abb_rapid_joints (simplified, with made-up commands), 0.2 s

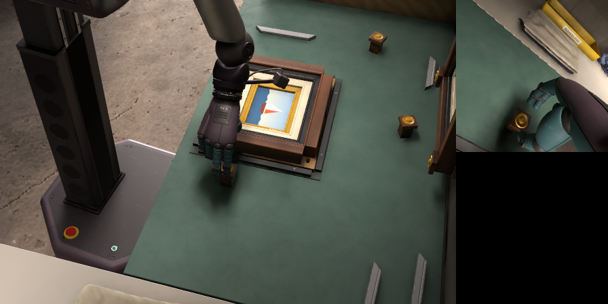R joints 29 59 14 104 84 -43 -32, 478 -234 76, 0 0 -100, 13 -99 0, 46, tips 15 16 124, 24 77 125, 7 77 125, -10 40 66, -21 39 60. Torso joints 851. Base. Camera 787 -996 1043, -25 61 -75, 93 38 0
MoveAbsJ [29.5,58.6,14.3,104.1,83.7,-43.3,-32.4], v10, fine, tool0;
g_MoveTo 45.5;
Set_thumb [15.3,16.5,124.2];
Set_index [23.6,77.0,125.1];
Set_middle [6.8,77.0,125.3];
Set_ring [-9.9,39.9,66.2];
Set_little [-21.5,38.6,59.8];
Set_torso [851.4];
Set_base [0.0,0.0,0.0];

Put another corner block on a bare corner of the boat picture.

MoveAbsJ [29.3,59.6,13.9,103.6,82.7,-43.2,-31.4], v30, fine, tool0;
g_MoveTo 45.8;
Set_thumb [15.3,16.2,124.2];
Set_index [23.6,76.7,125.7];
Set_ring [-10.0,40.0,66.3];
Set_little [-21.3,38.6,59.9];
Set_base [0.1,0.1,0.0];
